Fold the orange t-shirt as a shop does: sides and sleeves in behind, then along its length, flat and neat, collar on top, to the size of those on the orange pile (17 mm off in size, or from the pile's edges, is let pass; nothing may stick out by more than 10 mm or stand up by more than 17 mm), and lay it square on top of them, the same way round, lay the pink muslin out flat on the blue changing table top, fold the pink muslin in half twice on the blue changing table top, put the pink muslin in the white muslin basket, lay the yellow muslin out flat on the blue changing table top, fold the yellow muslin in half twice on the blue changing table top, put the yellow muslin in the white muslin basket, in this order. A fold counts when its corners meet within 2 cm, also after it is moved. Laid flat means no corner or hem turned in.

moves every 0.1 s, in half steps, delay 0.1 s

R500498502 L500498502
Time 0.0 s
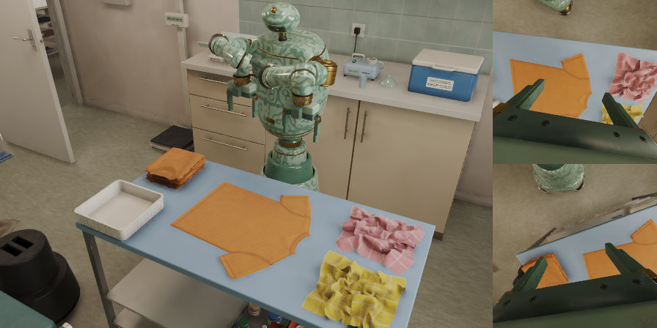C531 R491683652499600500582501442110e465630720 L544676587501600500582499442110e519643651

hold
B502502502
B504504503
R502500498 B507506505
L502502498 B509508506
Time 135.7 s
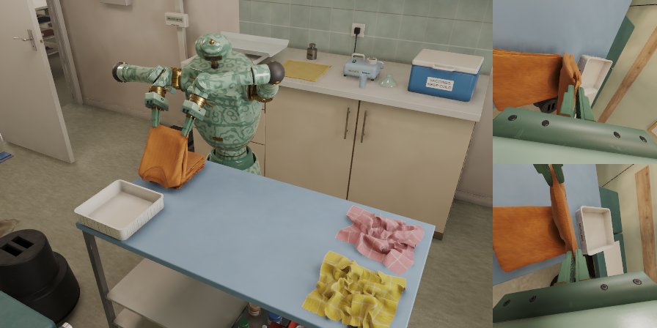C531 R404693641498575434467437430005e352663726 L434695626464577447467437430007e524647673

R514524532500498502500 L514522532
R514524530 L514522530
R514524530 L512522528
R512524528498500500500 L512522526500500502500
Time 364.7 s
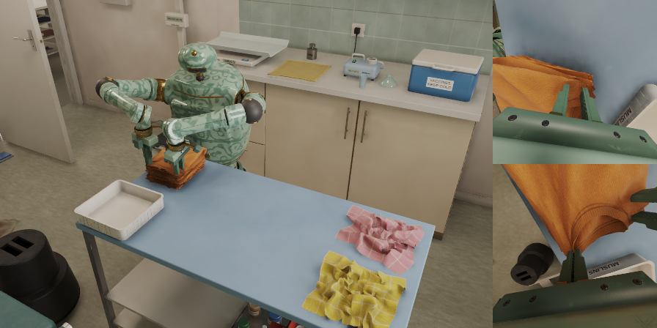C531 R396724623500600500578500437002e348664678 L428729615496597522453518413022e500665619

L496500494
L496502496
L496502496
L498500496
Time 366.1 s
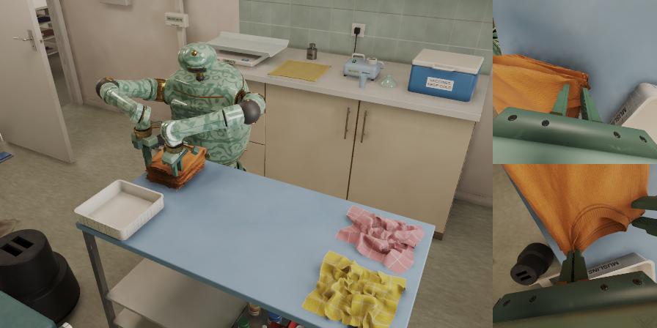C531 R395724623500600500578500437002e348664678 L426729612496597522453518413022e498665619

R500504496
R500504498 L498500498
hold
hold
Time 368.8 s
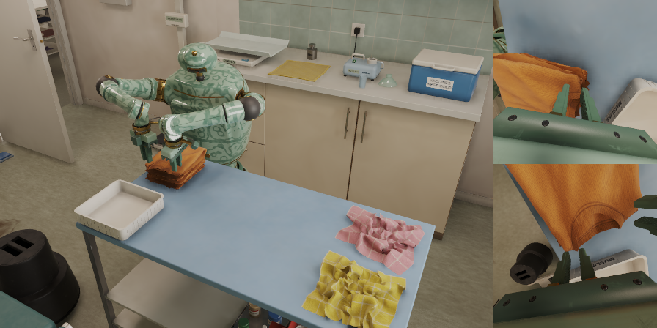C531 R395719622502600499578498437018e348662679 L426722612496597522453518413022e498662620

R494474508492500484500 L514472502498498508500
R492478510492500484500 L518472504500498510504
R490482512492500484500 L520476506500498512500
R488484514492500484500 L522478506500500510504
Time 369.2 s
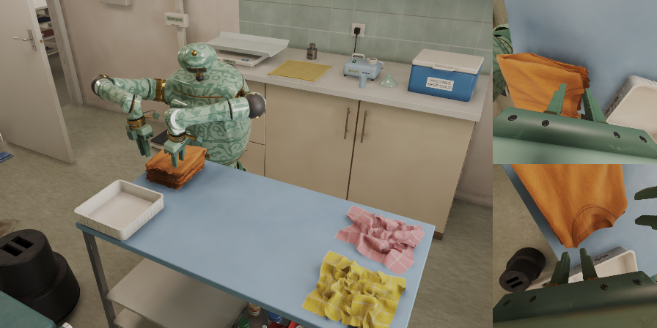C531 R394714623514599493577485438021e341663684 L429716612490597521453514413033e503660621

R488488514492500486500 L526480506500500510500
R490492514494500488500 L524482506500500508503
R490494514496500490500 L522488506500498508500
R492498512498500492500 L518492506
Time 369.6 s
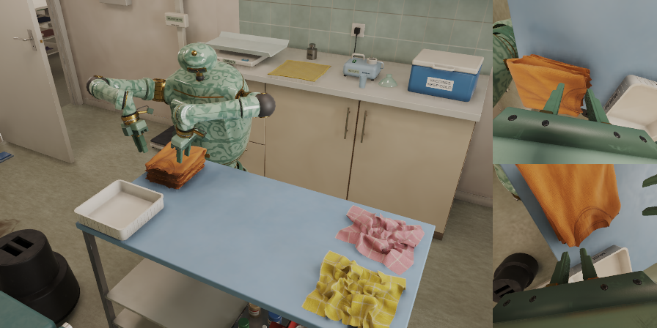C531 R391711626524596487575473439021e333666690 L434712613483596521453511413040e513660622

R496498506498500496500 L510494504500500502500
hold
hold
hold
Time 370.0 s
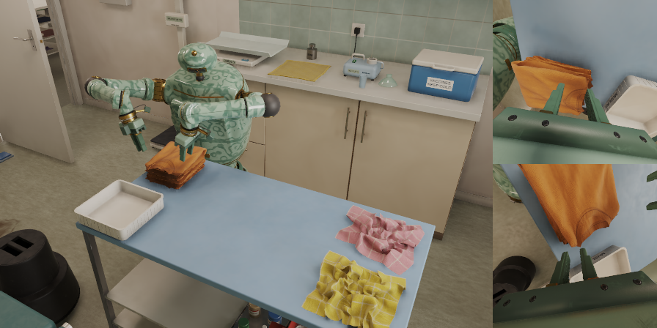C531 R390711627527595486574470439021e331667692 L436711613481596521453509412040e516660622

hold
hold
L502500500
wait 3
L504500524498500496500
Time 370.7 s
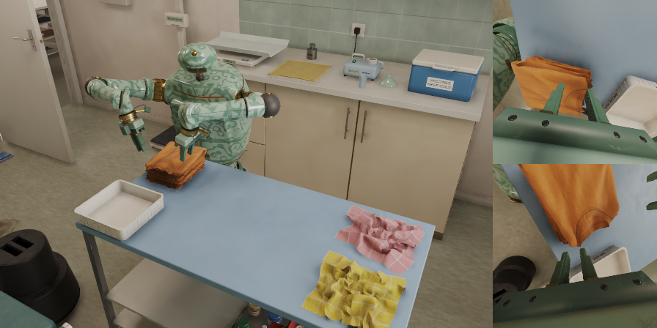C531 R390711627527595486574470439021e331667692 L436711613481596521453509412040e516660622

L508502550494498492503
L510502568488498490500
L512506574486496488500
L512512576486496486500
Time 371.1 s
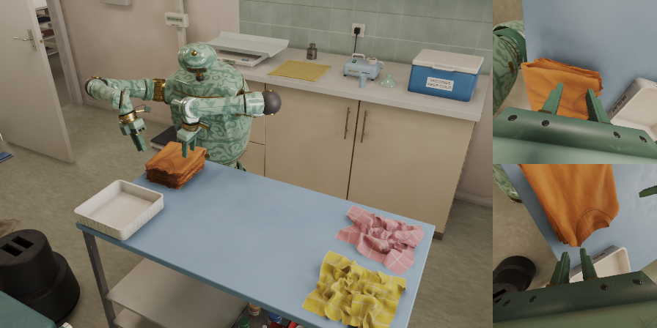C531 R390711627527595486574470439021e331667692 L438712624486598515454507411043e517658623

L512518574486496484503
L512520568484496484500e468468512
L512526562486498484500
L510536550492498490500
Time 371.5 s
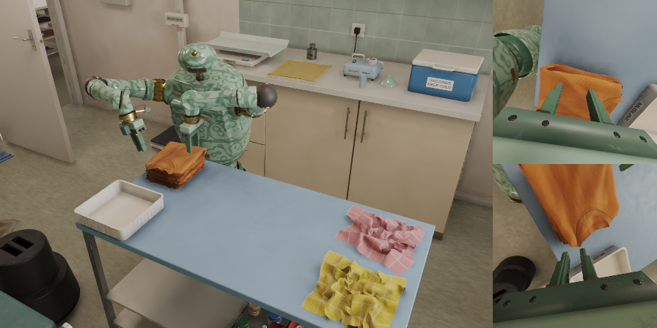C531 R390711627527595486574470439021e331667692 L440716638497600503458501409046e514652626

R500500500 L508548538
L506550522500500498500
L504542510
L500524504
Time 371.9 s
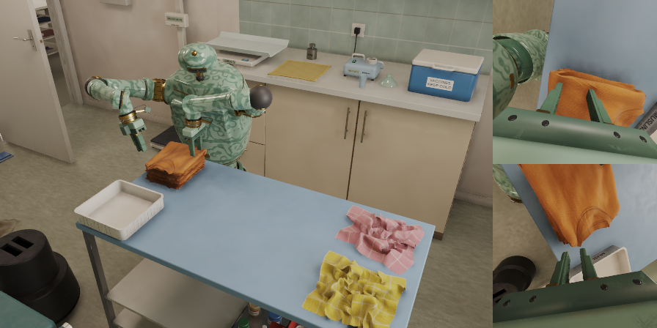C531 R390711627527595486574470439021e331667692 L441727645500600500458500409046e508654624

L500508502
hold
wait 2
L502502500
hold
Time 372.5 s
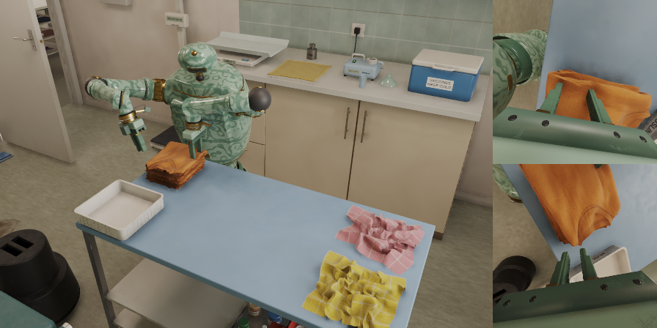C531 R390711627527595486574470439021e331667692 L441728645500600500458500409046e508655623

L500502502
L500502502
hold
hold
L500502502
hold
L500504502
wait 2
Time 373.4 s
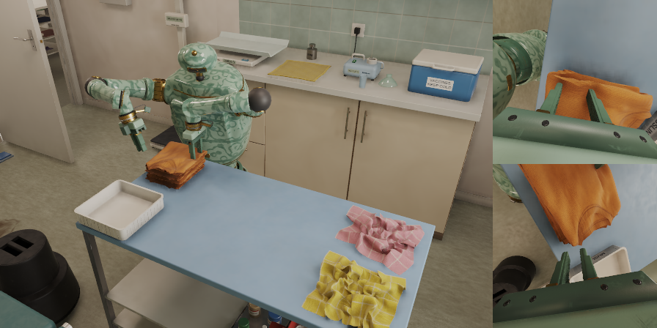C531 R390711627527595486574470439021e331667692 L441728645500600500458500409046e508655623

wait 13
L500504500
hold
hold
L500498500
L500492502
L500486502
L500478502
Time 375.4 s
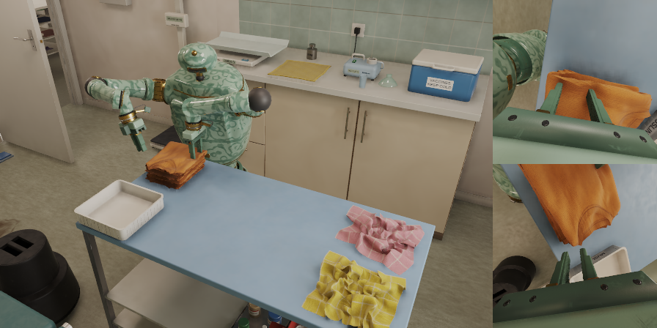C531 R390711627527595486574470439021e331667692 L441728645500600500458500409046e508655623

L498474502
L494474504
L488478506
L478482508
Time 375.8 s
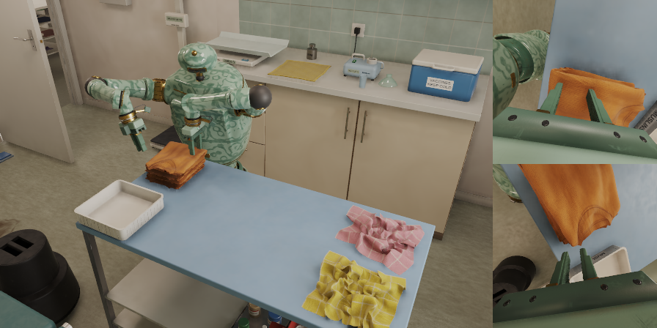C531 R390711627527595486574470439021e331667692 L441723646500600501458501409046e508653625

L470486512
L466494514
L466504514
L470512510
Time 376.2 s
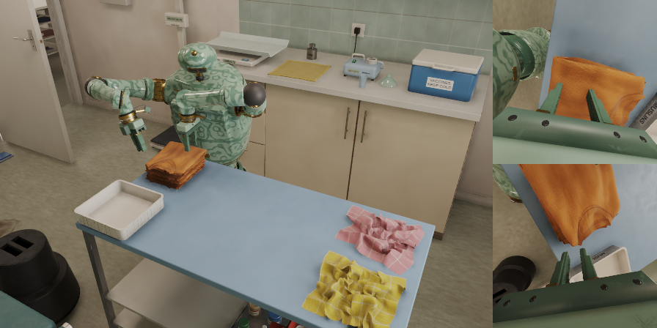C531 R390711627527595486574470439021e331667692 L435720648500600500458501409046e502651625

L478518508
L488522506
L496522504
L498522502
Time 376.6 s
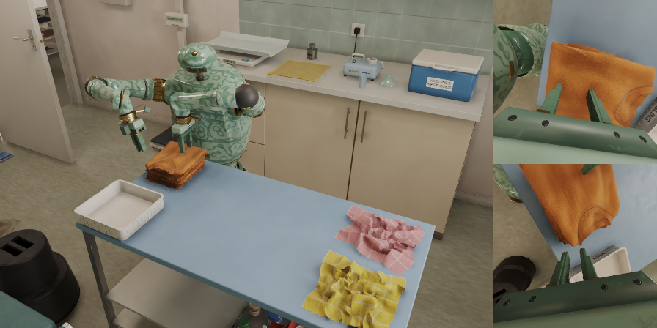C531 R390711627527595486574470439021e331667692 L430724649500600501458501409046e496652624

L498520502
L500512502
hold
hold
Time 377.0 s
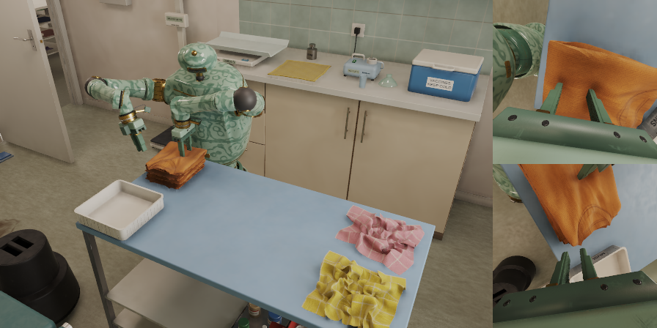C531 R390711627527595486574470439021e331667692 L430728650500600500458501409046e495654623

hold
L500502500
hold
hold
L500502502
hold
hold
L500504500
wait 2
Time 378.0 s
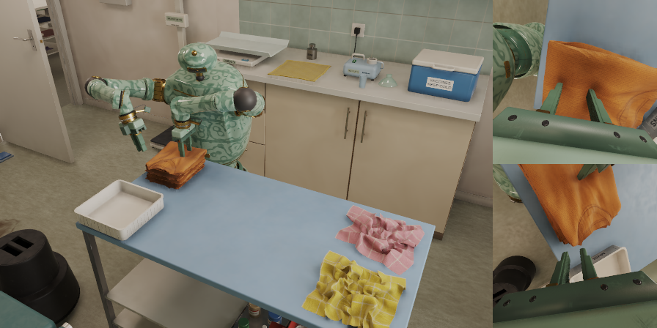C531 R390711627527595486574470439021e331667692 L430728650500600500458500409046e494655623

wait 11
L502504502
hold
hold
L500502500
hold
hold
L500480502
